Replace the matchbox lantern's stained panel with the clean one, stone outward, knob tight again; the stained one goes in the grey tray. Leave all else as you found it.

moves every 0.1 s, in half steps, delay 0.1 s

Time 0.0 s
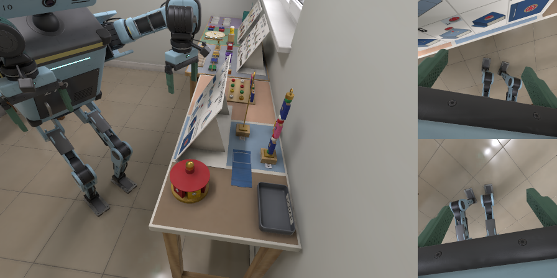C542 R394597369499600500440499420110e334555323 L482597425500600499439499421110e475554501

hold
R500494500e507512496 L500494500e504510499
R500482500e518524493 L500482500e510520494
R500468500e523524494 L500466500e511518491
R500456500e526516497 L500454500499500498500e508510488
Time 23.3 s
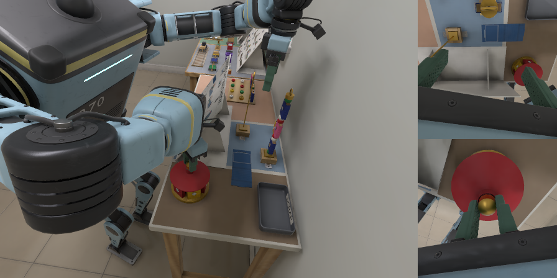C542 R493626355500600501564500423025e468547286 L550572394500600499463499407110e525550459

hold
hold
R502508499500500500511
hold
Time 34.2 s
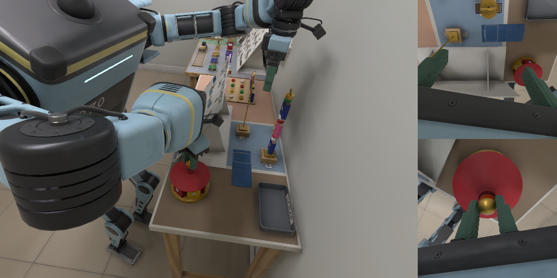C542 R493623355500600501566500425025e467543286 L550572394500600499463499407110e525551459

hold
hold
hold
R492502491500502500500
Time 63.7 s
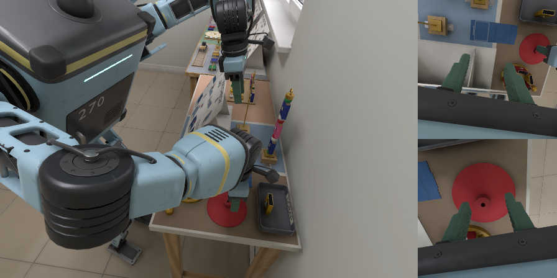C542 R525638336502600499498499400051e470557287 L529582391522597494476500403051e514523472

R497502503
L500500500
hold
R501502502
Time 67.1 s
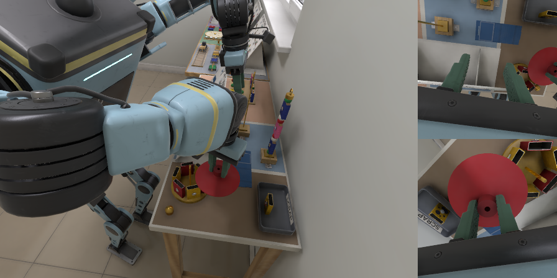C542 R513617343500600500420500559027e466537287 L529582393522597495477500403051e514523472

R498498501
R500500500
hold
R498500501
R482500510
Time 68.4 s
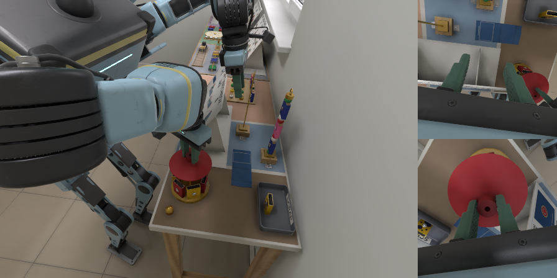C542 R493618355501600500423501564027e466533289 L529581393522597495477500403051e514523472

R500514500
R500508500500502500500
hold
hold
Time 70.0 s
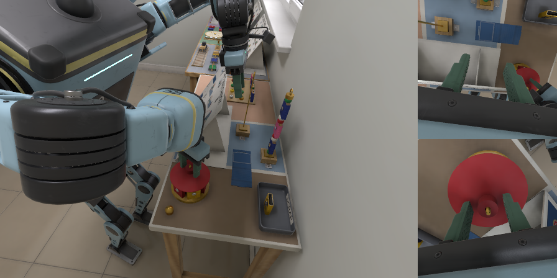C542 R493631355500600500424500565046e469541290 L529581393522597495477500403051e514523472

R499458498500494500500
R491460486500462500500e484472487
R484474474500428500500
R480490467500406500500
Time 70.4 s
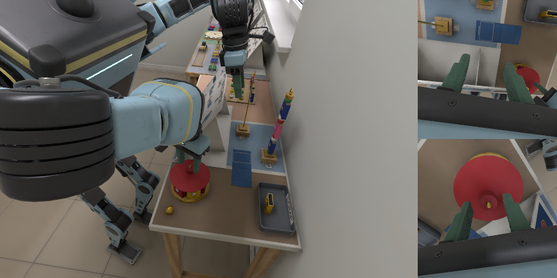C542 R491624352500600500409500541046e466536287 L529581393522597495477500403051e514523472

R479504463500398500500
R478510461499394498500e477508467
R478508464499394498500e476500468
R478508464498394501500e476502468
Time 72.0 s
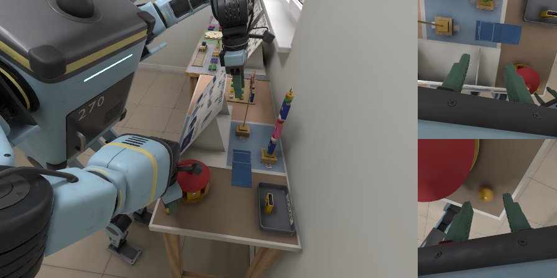C542 R479643332500600500550500413046e456548270 L529581393522597495477500403051e514523472

hold
R500502500
R498514501
R498526504
R500532503e509516505
R500534500e511518509
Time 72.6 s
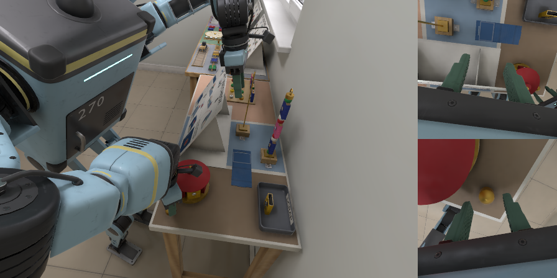C542 R479646332500600500549500413046e457551271 L529581393522597495477500403051e514523472

R500532500
R500524500
R498514501
R500504500
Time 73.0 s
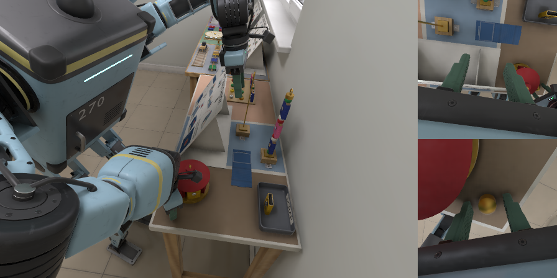C542 R479653332500600500549500413046e458554272 L529581393522597495477500403051e514523472

hold
R500500500500500500460
R500500500500500500460
R500500500500500500460
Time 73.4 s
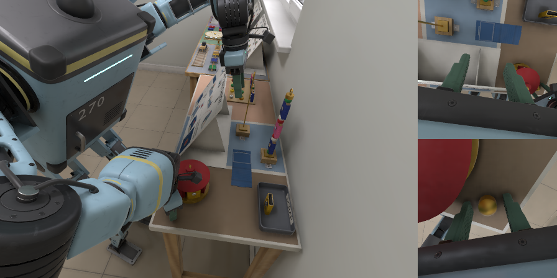C542 R479653332500600500549500413036e458554272 L529581393522597495477500403051e514523472

R500500500500500500471
hold
hold
Re495508494
Re487524485
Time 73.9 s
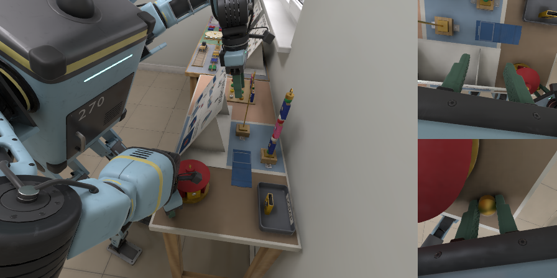C542 R479653332500600500549500413025e458555271 L529581393522597495477500403051e514523472

Re481540480
Re479546481
hold
Re493514495
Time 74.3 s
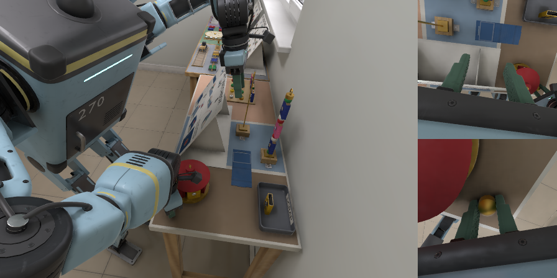C542 R479653332500600500549500413025e454563268 L529581393522597495477500403051e514523472

hold
hold
R499500498
hold
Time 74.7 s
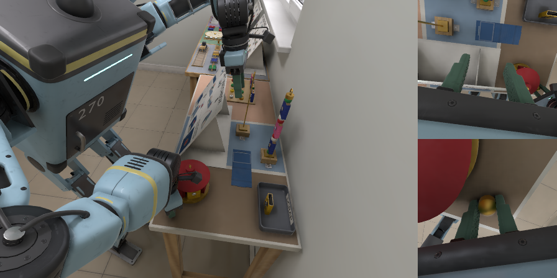C542 R479653332500600500549500413025e454564267 L529581393522597495477500403051e514523472

R500492500
R500476500
R501454502500498500500
R504430505500492500500
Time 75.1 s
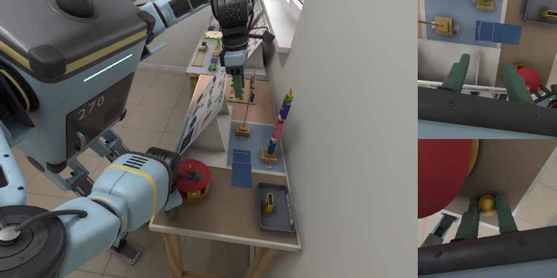C542 R479649332500600500550500413025e453560267 L529581393522597495477500403051e514523472

R508420516500484500500
R522422536500476500500
R533430556500470503500
R540434563500468503500e545460551
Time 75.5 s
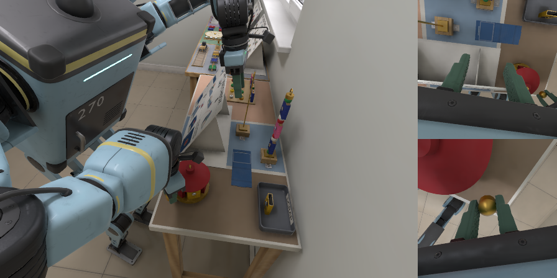C542 R482633337500600500561500421025e457551271 L529581393522597495477500403051e514523472

R540436563500468500500e541462552
R537440560502468499500e535470551
R532450551502472499500e528474547
R524466538500480500500
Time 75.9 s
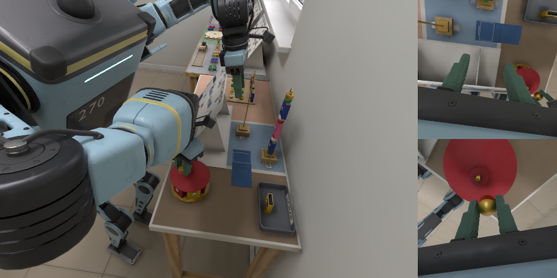C542 R491619351500600500579501438025e465544282 L529581393522597495477500403051e514523472

R515480521500490500500
R506490508
hold
hold
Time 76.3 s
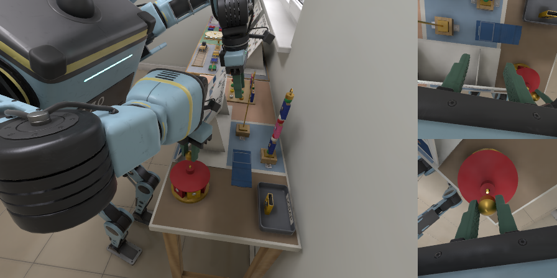C542 R493615355499600500583501444025e466542285 L529581393522597495477500403051e514523472

hold
R500518500
R501534502
R503540500
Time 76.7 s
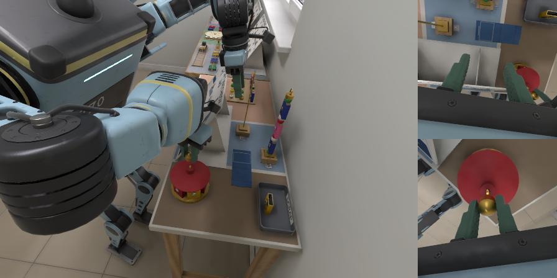C542 R493619355499600500583501444025e467545285 L529581393522597495477500403051e514523472

R502538499
R500532500
R498522501
R500512500
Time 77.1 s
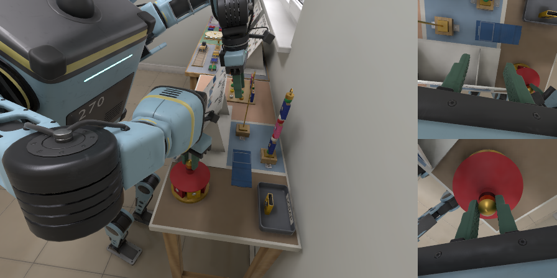C542 R493626355499600500583501443025e468549285 L529581393522597495477500403051e514523472

hold
hold
R502502499500546500500
R502504499500594500500e500498500
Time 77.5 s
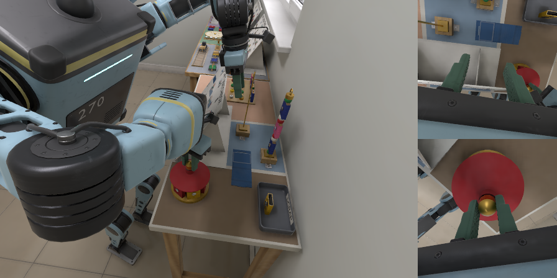C542 R493626355500600500574500433025e468549285 L529581393522597495477500403051e514523472

R502506499500612500500
R502506499500614500500
R502506499501614502500e500498500
R502506499501614502500
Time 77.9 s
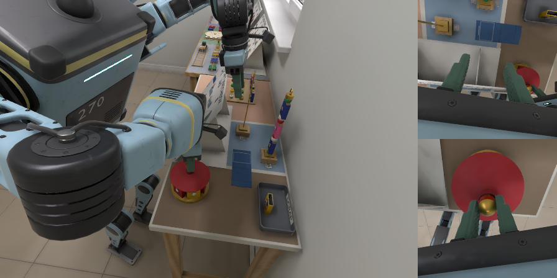C542 R493626355500600500499500400025e468548286 L529581393522597495477500403051e514523472

R502506499500614500500
R502506499500616500500
R502506499502616499500e499498498
R502506499502616499500
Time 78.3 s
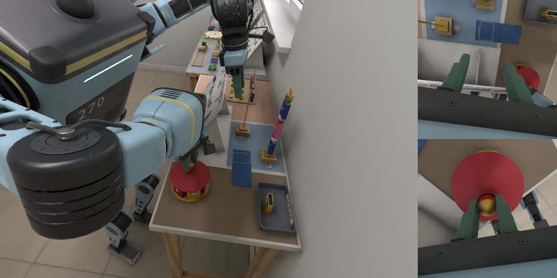C542 R493626355500600500423500436025e468548286 L529581393522597495477500403051e514523472

R502506499500614500500
R500506500500614500500e501500502
R500506500502614499500
R500506500502614499500
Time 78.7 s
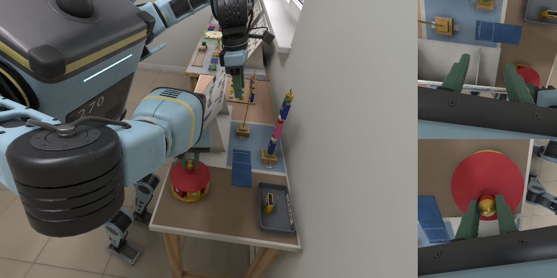C542 R493626355500600500401500516025e468548286 L529581393522597495477500403051e514523472

R502506499501614502500e500498500
R502506499501616502500
R500506500500616500500
R500506500500614500500
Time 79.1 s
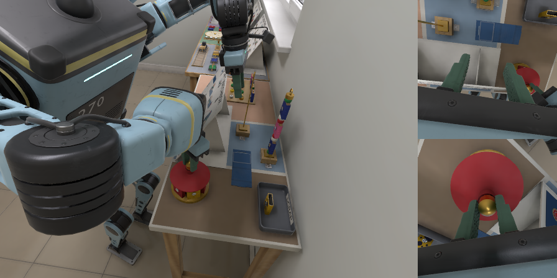C542 R493627355500600500448500586025e468547286 L529581393522597495477500403051e514523472

R502506499500614500500e500496500
R502506499500614500500
R502506499500614500500
R502506499501614502500
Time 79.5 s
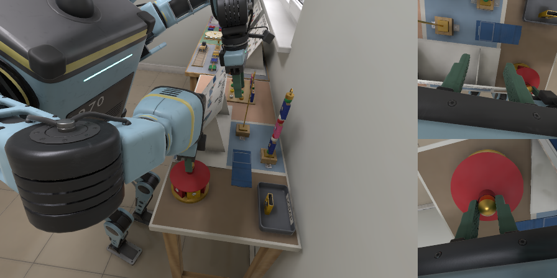C542 R493627355500600499530501595025e468547287 L529581393522597495477500403051e514523472

R502506499501614502500e500498500
R502506499500616500500
R502506499500616500500
R502506499500606500500
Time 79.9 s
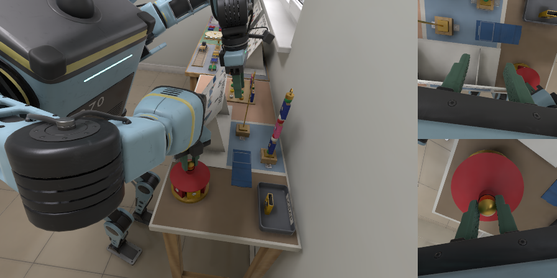C542 R493627355500600500592500539025e468546287 L529581393522597495477500403051e514523472

R502506499500566500500
R502506499500524500500
hold
hold
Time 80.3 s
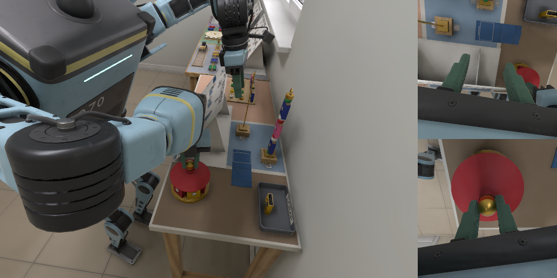C542 R493627355500600500599500510025e468546287 L529581393522597495477500403051e514523472

R502506499500500500511
hold
hold
hold
R498500501500474500500e501492504
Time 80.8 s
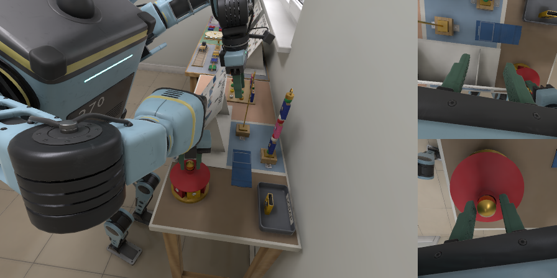C542 R493627355500600500599500510036e469547287 L529581393522597495477500403051e514523472

R498500501500426500500
R500498500500394500500
R500500497500384500500
R502498499500382500500e500500500
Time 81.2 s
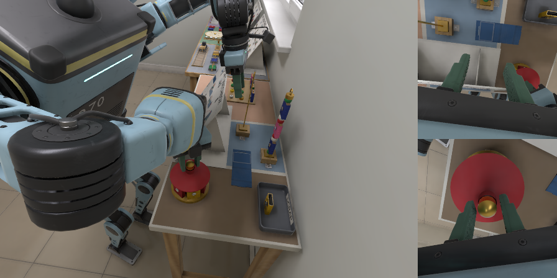C542 R493627355499600500577501563036e468547286 L529581393522597495477500403051e514523473

R500498500500382500500
R500498500500384497500
R500500500502384499500e499500498
R500500500500382500500
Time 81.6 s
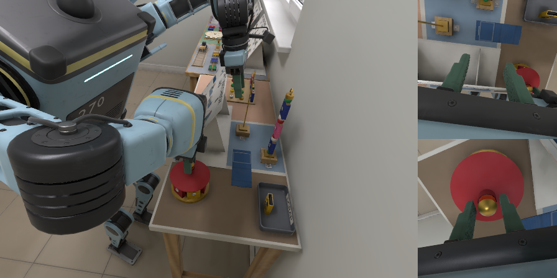C542 R493627355500600500500500600036e468547286 L529581393522597495477500403051e514523473

R500500500499382498500
R498500501499382498500
R500500500500382500500e500500500
R500500500500382500500
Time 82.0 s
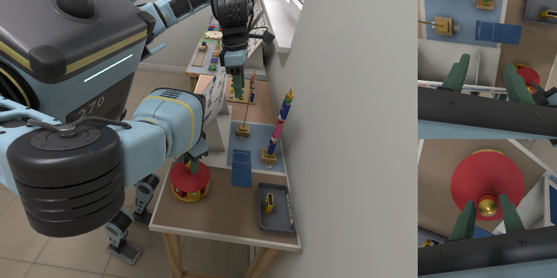C542 R493627355500600500422500563036e468548286 L529581393522597495477500403051e514523472

R500498500500382500500
R500498500500382500500
R500500500499382498500e500500500
R500500500499382498500
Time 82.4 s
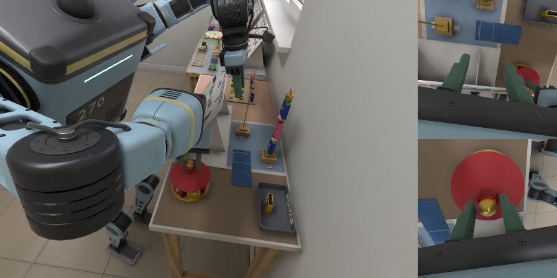C542 R493627355500600500402500479036e468549286 L529581393522597495477500403051e514523472

R500498500500382500500
R500498500500382500500e499498498
R500500500500382500500
R501500502500382500500
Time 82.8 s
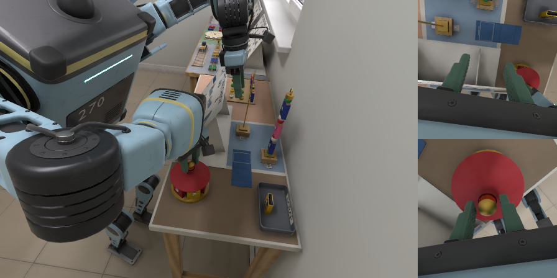C542 R493626355500600500455501411036e468549285 L529581393522597495477500403051e514523473

R500500500500382500500e500500500
R500498500499410498464
R500500500499456498500
R500500500
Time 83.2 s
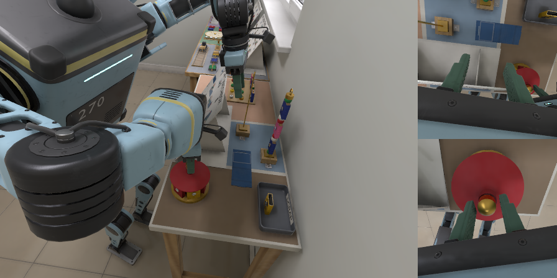C542 R493626355500600500526500403027e468549286 L529581393522597495477500403051e514523472

hold
R500502500500526500500
R500504500500572500500
R500506500501604502500
